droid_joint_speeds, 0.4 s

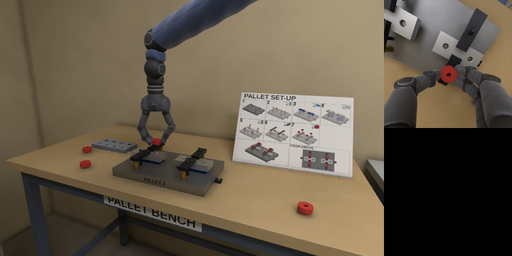R joints 90 52 -110 112 -71 -8 52, 662 -321 960, 0 0 -100, -11 99 0, 27, tips 0 -25 176, 15 25 178, -15 23 178. Torso joints 870. Base. Camera -187 -543 1239, 96 10 -26, 10 -99 1

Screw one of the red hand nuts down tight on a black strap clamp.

[-0.08, 0.02, 0.11, 0.01, -0.07, -0.04, 1.49, 0.92, 0.000, 0.000, 0.000, 0.000, 0.000, 0.000, 0.000, 0.000, 0.000, 0.000, 0.000, 0.000, 0.000]
